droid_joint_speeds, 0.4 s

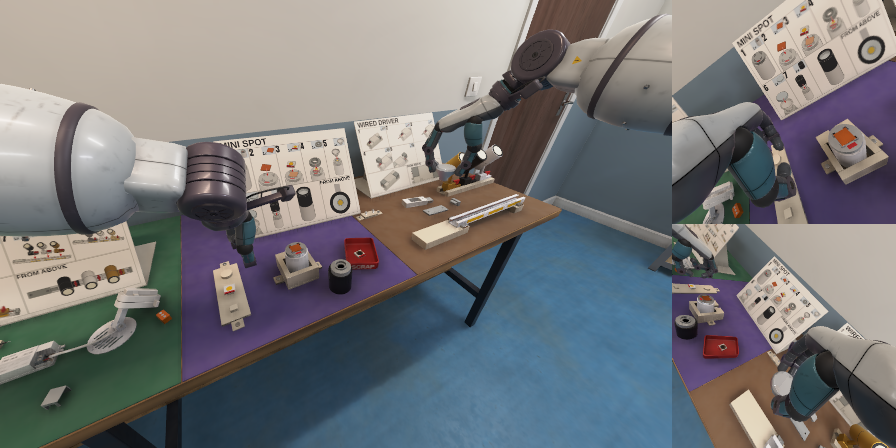R joints 155 64 -112 87 -63 62 154, 800 -403 1035, 0 0 -100, 72 70 0, 41, tips 22 27 153, 33 89 154, 9 89 154. L joints 151 40 -116 123 64 -79 104, 703 105 901, 0 0 -100, -95 -31 0, 13, tips 24 -35 133, 26 -82 136, 8 -54 93. Torso joints 292. Base. Camera 261 -16 1260, 82 -15 -56, -18 -98 0

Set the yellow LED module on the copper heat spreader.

[0.00, 0.00, 0.00, 0.00, 0.00, 0.00, 0.00, 0.78, -0.002, 0.001, 0.000, 0.000, 0.000, 0.000, 0.000, 0.000, 0.000, -0.08, 0.26, -0.11, 0.13, -0.24, 0.10, -0.09, 0.89, 0.000, 0.000, 0.000, 0.000, 0.000, 0.000, 0.000, 0.000, 0.000, 0.001, 0.000, 0.000, 0.000]
